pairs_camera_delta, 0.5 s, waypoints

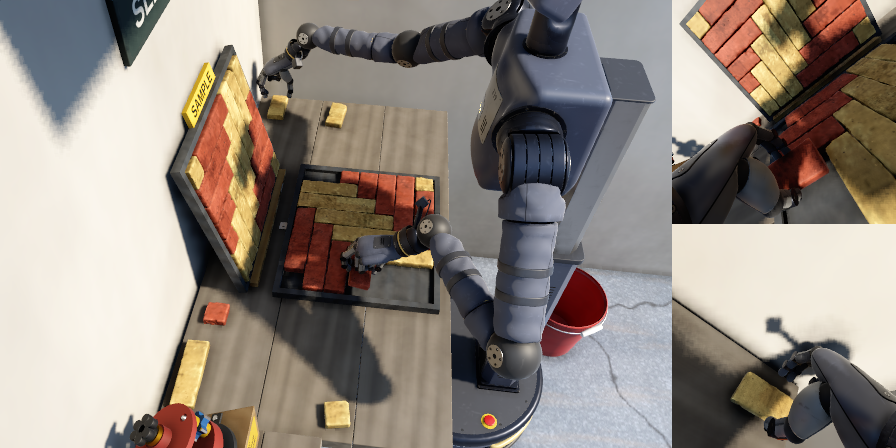R -181 -404 1847, 0 66 75, -99 -9 8, 57, tips 15 11 125, 24 83 126, 6 83 126, -10 40 66, -21 39 59. L 61 100 1403, -24 62 74, 96 24 11, 44, tips 15 -17 125, 24 -76 125, 6 -76 125, -10 -43 56, -22 -42 51. Base. Camera 1176, 2 -66 -75

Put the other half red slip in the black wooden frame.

R: position x=+0 y=+0 z=+0 grip=-1 thumb thumb_x=+0 thumb_y=+0 thumb_z=+0 middle middle_x=+0 middle_y=+0 middle_z=+0 ring ring_x=+0 ring_y=+0 ring_z=+0 little little_x=+0 little_y=+0 little_z=+0 | L: position x=-1 y=+11 z=+12 grip=-14 thumb thumb_x=+4 thumb_y=-41 thumb_z=-14 index index_x=-2 index_y=+22 index_z=-5 middle middle_x=-1 middle_y=+21 middle_z=-7 ring ring_x=+0 ring_y=+1 ring_z=+0 little little_x=+1 little_y=+0 little_z=+1 | base forward=+0 left=+0 turn_left=+0.0
